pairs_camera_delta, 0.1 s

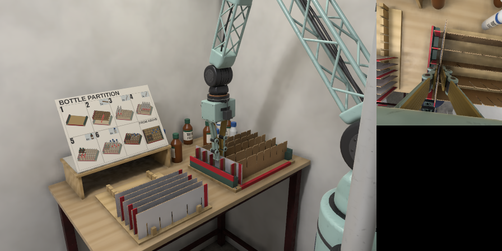R 130 124 1257, 4 95 31, 78 -22 58, 12. Camera 620, -4 -95 -31

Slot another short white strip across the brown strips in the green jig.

position x=+0 y=-9 z=-3
